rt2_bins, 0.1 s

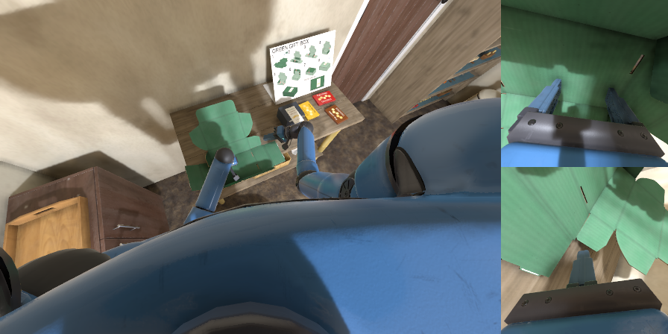R 558 -242 835, 38 72 -58, 18 56 81, 0. L 459 8 818, 26 3 -97, -11 99 0, 83. Base. Head -16 67. Camera 83 -15 1635, 38 -11 -92, -28 -96 0

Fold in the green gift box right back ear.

0 130 130 126 128 128 128 255 128 128 128 128 128 128 28 128 128 128 128 128
